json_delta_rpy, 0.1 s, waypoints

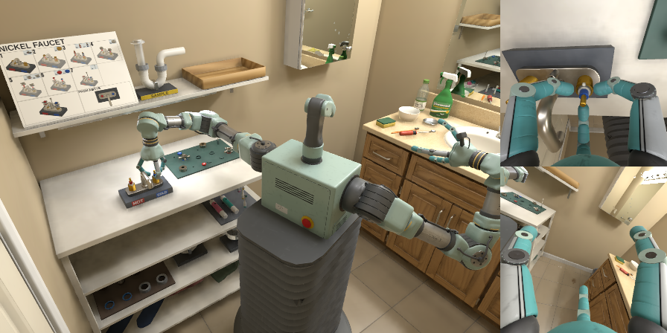R 397 -249 293, 29 95 -9, 95 -30 -4, 142, tips 0 -82 147, 71 41 147, -71 41 147. L -191 618 77, -7 -1 -100, 97 22 -7, 34, tips 0 25 133, 21 -12 133, -22 -13 132. Base. Camera -793 -466 861, 63 56 -54, 66 -75 -1

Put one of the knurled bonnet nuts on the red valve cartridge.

{"right": {"position": {"x": 0.2, "y": -0.5, "z": -0.2}, "rotation": {"roll": 0.0, "pitch": -0.1, "yaw": 0.0}}, "left": {"position": {"x": 15.8, "y": 5.2, "z": 37.4}, "rotation": {"roll": 4.8, "pitch": 1.0, "yaw": -0.2}, "thumb": {"thumb_x": 0.0, "thumb_y": -0.1, "thumb_z": 0.0}, "index": {"index_x": 0.3, "index_y": -0.2, "index_z": -0.8}, "middle": {"middle_x": 0.7, "middle_y": 0.4, "middle_z": -0.2}}, "base": {"forward": 0.3, "left": -0.3, "turn_left": 0.0}}
